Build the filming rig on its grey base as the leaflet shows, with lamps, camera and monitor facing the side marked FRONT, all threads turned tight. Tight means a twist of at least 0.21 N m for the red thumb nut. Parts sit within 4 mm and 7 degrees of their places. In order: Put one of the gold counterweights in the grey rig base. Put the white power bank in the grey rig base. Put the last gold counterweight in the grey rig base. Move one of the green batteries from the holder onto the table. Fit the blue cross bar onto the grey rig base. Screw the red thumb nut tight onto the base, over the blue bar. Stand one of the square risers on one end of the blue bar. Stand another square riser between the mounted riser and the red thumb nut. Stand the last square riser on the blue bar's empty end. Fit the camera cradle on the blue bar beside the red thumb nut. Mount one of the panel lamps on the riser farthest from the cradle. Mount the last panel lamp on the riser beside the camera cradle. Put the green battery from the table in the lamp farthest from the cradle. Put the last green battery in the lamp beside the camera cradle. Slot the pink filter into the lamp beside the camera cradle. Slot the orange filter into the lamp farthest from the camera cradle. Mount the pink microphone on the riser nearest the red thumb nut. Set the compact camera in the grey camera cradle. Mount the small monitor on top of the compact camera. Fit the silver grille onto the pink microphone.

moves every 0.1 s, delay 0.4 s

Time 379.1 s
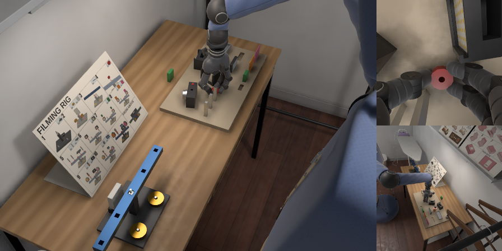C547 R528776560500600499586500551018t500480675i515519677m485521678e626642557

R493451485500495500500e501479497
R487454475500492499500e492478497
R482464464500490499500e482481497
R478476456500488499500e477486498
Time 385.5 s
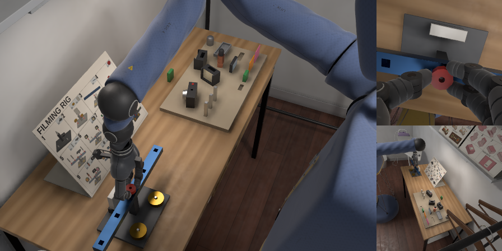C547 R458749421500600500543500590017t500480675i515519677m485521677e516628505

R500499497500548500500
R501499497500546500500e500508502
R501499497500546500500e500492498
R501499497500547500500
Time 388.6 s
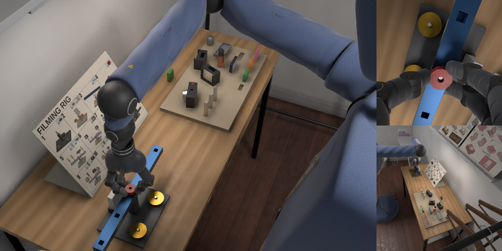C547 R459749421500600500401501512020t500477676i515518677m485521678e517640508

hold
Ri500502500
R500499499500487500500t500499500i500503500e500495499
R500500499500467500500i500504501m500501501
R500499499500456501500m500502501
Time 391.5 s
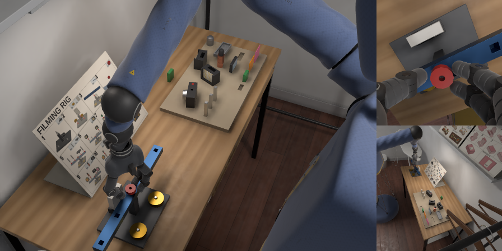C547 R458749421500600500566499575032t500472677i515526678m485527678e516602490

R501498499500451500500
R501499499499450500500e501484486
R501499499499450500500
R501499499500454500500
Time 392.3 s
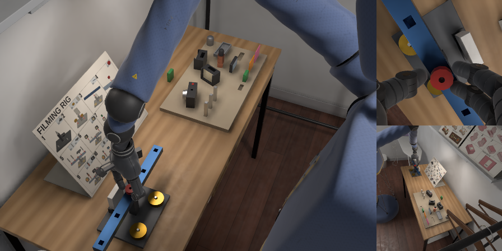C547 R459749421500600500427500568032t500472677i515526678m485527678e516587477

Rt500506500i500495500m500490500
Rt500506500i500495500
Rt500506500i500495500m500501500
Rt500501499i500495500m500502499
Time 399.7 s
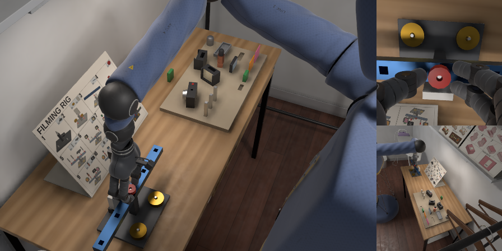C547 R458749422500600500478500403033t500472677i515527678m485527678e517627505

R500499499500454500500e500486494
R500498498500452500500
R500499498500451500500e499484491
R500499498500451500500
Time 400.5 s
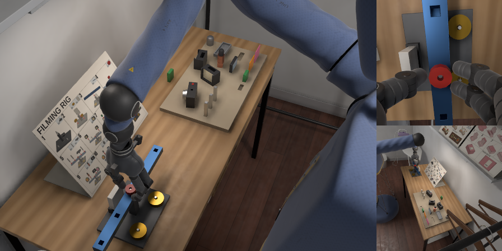C547 R458749422500600500594500467033t500472677i515527678m485527678e516613498

R501499498500451500500e500485490
R501499498499451500500
R501499498500451500500e500484488
R501499499500451500500
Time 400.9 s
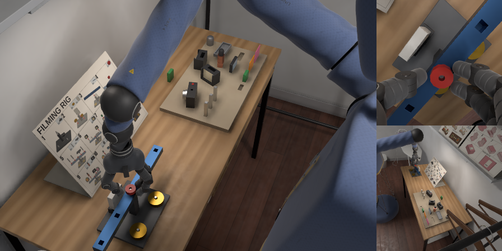C547 R458749421500600500591500541033t500472677i515527678m485527678e516606494

R501499498500451500500e500483486
R501499499500451500500
R501498499500451500500
R501499499499451500500e500485486
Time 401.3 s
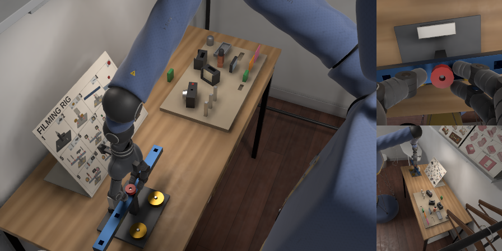C547 R458749421500600500529500596033t500472677i515527678m485527678e516598488

R501499499499451500500
R501498499500457500500
R501499499500476500500
hold
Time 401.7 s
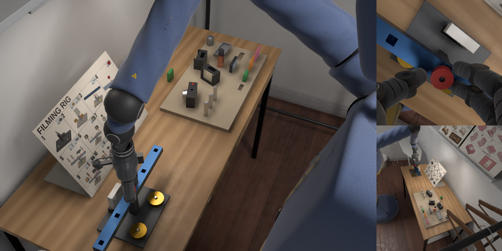C547 R458749421500600500465500594033t500472677i515527678m485527678e516590481

hold
Rt500506500i500495500m500494500
Rt500505500i500496500m500497500
Rt500506498i500496499m500496499
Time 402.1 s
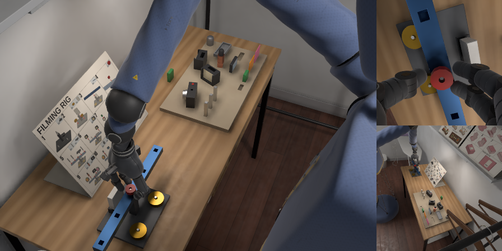C547 R458749421500600500424500565033t500472677i515527678m485527678e516586477

Rt500511496i500492497m500491497
Rt500515494i500488496m500487496
Rt500510497i500493498m500490497
Rt500510497i500493499m500489497
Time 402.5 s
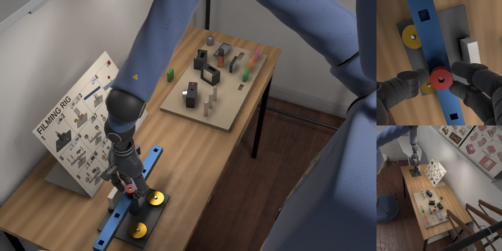C547 R458749421500600500425500566025t500477676i515524678m485525678e516587477

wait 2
Rt500511496i500493498m500488497
hold
R500499499500506500500
R500499498500524500500
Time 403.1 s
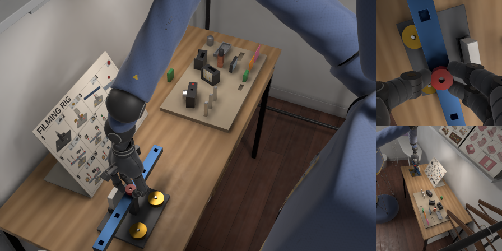C547 R458749421500600500425500566020t500479676i515520677m485523678e516587477

R500499498500542499500
R500499498500549499500t500512496i500492498m500488496e499516515
R500499498501549500500t500515494i500490496m500486495
R500499498501549500500t500517494i500488496m500485495
R500499498500550500500t500517493
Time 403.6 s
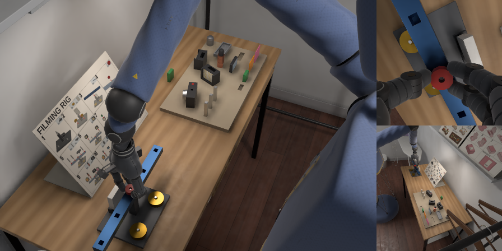C547 R458749421500600499460501592019t500479676i515520677m485522678e516590481

R500499499500550500500
R500499499500550500500t500516493e499519513
R500499498501549500500
R501499498501549500500
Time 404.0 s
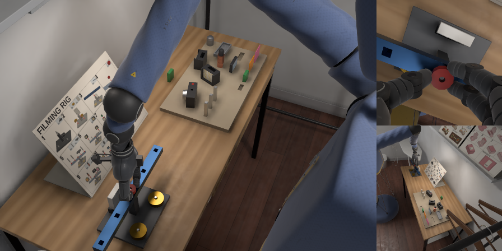C547 R458749421500600500524500597018t500480676i515520677m485522678e516598488

R501499498500550500500
R501499498500550500500e500520512
R501499498500549500500
R501499498500549500500
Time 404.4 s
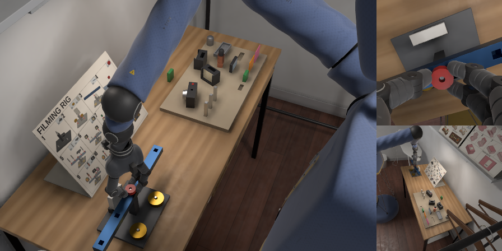C547 R457749422500600500589500546018t500480676i515520677m485522678e516605493

R501499497500550500500e500518510
R501498497500550500500
R501499497500549500500
R501499497500548500500e500518508
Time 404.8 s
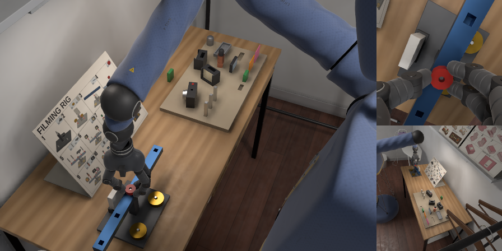C547 R457749422500600500598500482018t500480676i515519677m485521678e517614499

R500498497500547500500
R500498497500547500500
R500498496500547500500e500516506
R500498496500547500500e500514505
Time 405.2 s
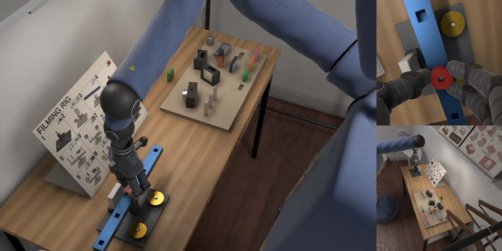C547 R458749423500600500552500415018t500479676i515519677m485521678e517621503

R500498496500547500500e500515505
R500498497500547500500e501515506
R500498497500547500500
R499498497500548500500
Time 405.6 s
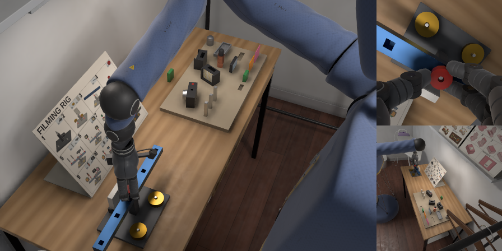C547 R459749422500600500492500400018t500479676i515518677m485520678e517627505

R499498497500547500500e500513503
R499498497500547500500
R499498496500545500500
R499498497500541500500e500504501
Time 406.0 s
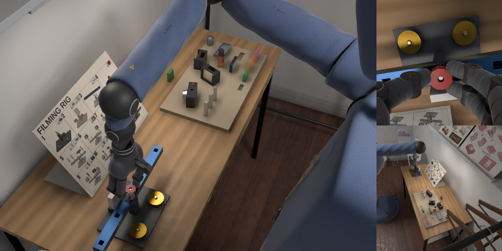C547 R459750422500600500422500437018t500479676i515518677m485520678e517634507

R499498497500525500500
Re500495499
R499498498500501501500
hold
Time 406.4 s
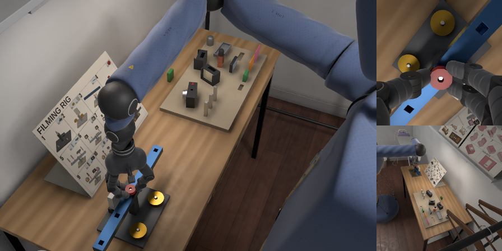C547 R459750422501600500400501495018t500479676i515518677m485520678e517638508

R499498498500500500500
Rt500513495i500492497m500490496
Rt500505499i500497499m500497499
Rt500499500i500501500m500501500
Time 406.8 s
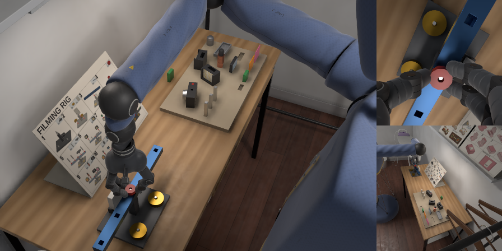C547 R459750422500600500400500498018t500479676i515518677m485520678e517636508

Rt500498500i500502500m500502500
Rt500497500i500504500m500503500
Rt500497500i500504500m500504500
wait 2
Rt500499500i500503501m500502500
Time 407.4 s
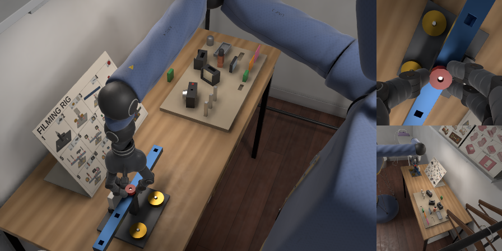C547 R459749422500600500400500498023t500476676i515520677m485522678e517636508

Rt500499500
R501499499500497500500t500499500i500503501
R501499499500480500500t500499500
R500499499501462500500
R499499499501454500500e499488496
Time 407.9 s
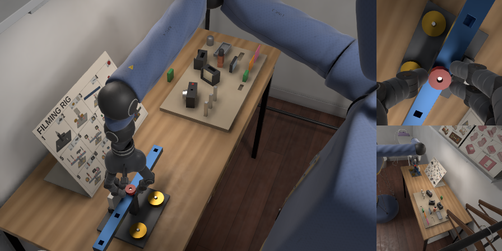C547 R459749421500600500400500498030t500473676i515524678m485526678e517636508

R499499499500453500500
R500498500500453500500e501486497
R500499500500454500500
R499499499500453500500
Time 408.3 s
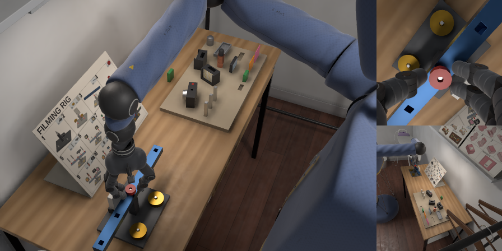C547 R459749422500600500412500452032t500472677i515526678m485527678e517632506

R499499498500453500500e500487496
R500499499500454500500
R499498498500453500500e500485494
R500499499500453500500
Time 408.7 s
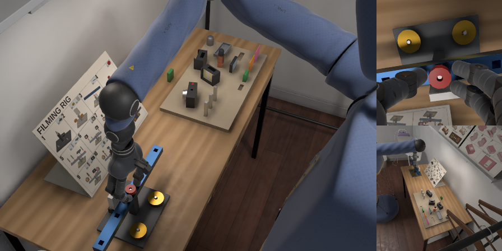C547 R458749422500600500466500406032t500472677i515526678m485527678e517627505

R499498498500454500500e500485494
R500499498500453500500
R500499498500452500500
R500499498500452500500e500484491
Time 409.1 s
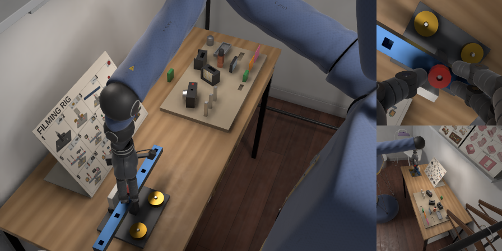C547 R458749422500600500528500404032t500472677i515526678m485527678e517620502

R500499498500451500500
R500498498500451500500
R500499498500451500500e499484489
R500499498500451500500
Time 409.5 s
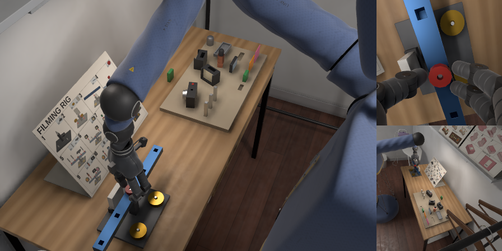C547 R458749422500600500589500455032t500472677i515526678m485527678e516612498

R501499497500451500500
R501499498500451500500e500484488
R501498498499451500500
R501498498499451500500
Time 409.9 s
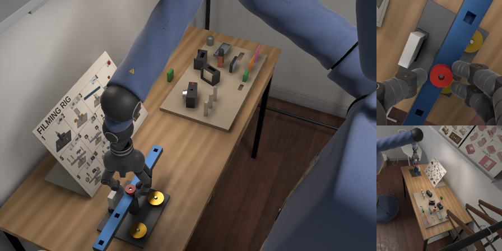C547 R458749421500600500598500520032t500472677i515526678m485527678e516604493

R501499499500451500500e500483486
R501499499500451500500
R501499499500451500500
R501499499500451500500e500484484
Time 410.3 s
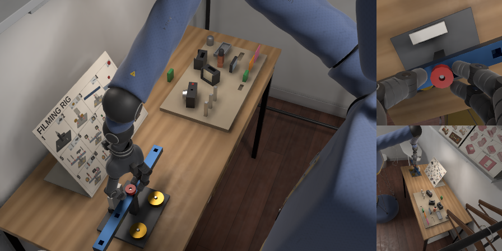C547 R458749421500600500558500582032t500472677i515527678m485527678e516597487

R501498499500451500500
R502498499500451500500
R501499499500454500500e500487483
R501499500500472500500
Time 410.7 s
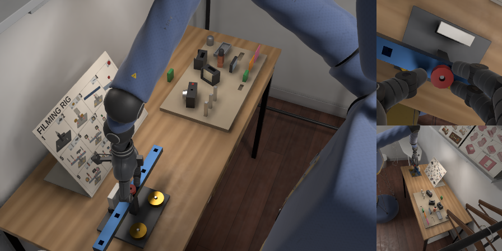C547 R458749421500600500486500599032t500472677i515527678m485527678e516589479

R500499499500491500500
hold
Rt500504500i500495500m500496500
Rt500510500m500490500
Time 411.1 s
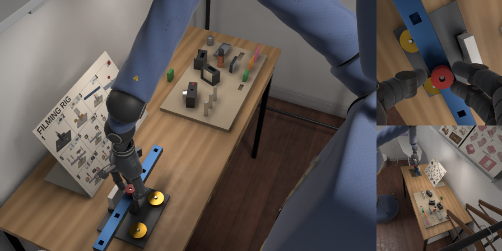C547 R459749421500600500425500566032t500472677i515527678m485527678e516583472

Rt500505500i500494500m500495500
Rt500505500i500494500m500500499
Rt500499500i500494500m500501499
Rt500508497i500495498m500492498
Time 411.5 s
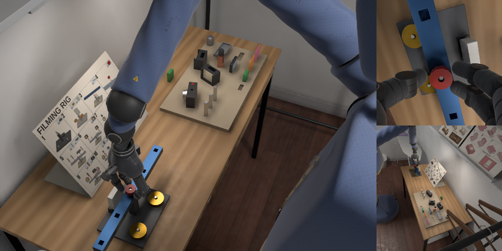C547 R458749421500600500424500565025t500476677i515523678m485524678e516583472

Rt500513495i500492496m500486497
Rt500515494i500491495m500486496
Rt500514495i500491496
Ri500491497
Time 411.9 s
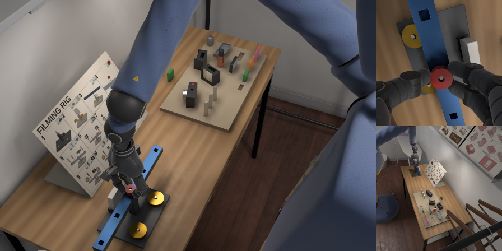C547 R458749421500600500424500565022t500478677i515520679m485524678e516583472

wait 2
R500498498500521500500
R500498498500542500500
R499499498500548500500t500514495i500490497m500487496e499517520
R499499499500549500500t500516493i500488495m500485495
R500498498500549500500t500518492i500486494m500483494
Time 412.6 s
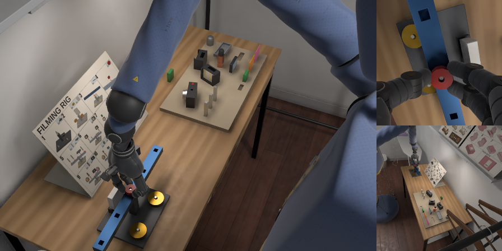C547 R458749421500600500427500569019t500479676i515520678m485522678e516584474

R500498498500549500500e500518517
R500498499500549500500i500486495
R500498498501549500500
R500498498501549500500
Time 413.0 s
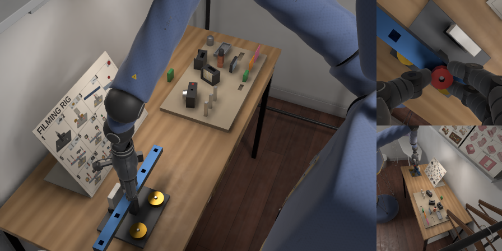C547 R458749421500600500492500600018t500480676i515520678m485522678e516592482

R500498498500549500500e500518514
R501498498500549500500
R501498498500549500500
R501498498500549500500e500519513
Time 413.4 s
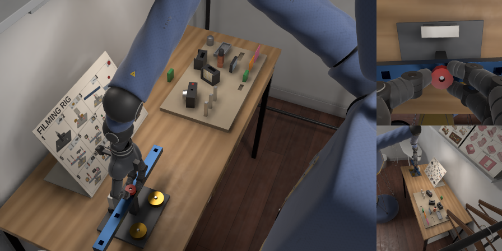C547 R457749421500600500569500572018t500480676i515520678m485521678e516600489

R501498498501549500500
R501498497501549500500
R501498497500549500500e500519511
R501498497500549500500t500519492m500486495
